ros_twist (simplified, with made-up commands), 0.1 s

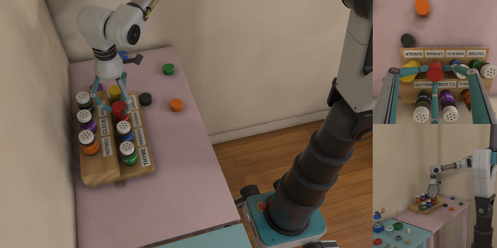R 594 -262 98, 1 2 -100, 47 88 2, 38, tips 0 -24 197, 21 14 198, -23 14 198. Base. Camera 528 386 796, -14 -60 -79, -98 22 0

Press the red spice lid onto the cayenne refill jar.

twist: {linear: {x: -0.007, y: 0.000, z: -0.049}, angular: {x: 0.00, y: 0.00, z: 0.00}}
gripper: {position: 0.047}
thumb: {thumb_x: 0.000, thumb_y: 0.000, thumb_z: 0.000}
index: {index_x: 0.000, index_y: 0.000, index_z: 0.000}
middle: {middle_x: 0.000, middle_y: 0.000, middle_z: 0.000}
cmd_vel: {linear: {x: 0.000, y: 0.000}, angular: {z: 0.00}}
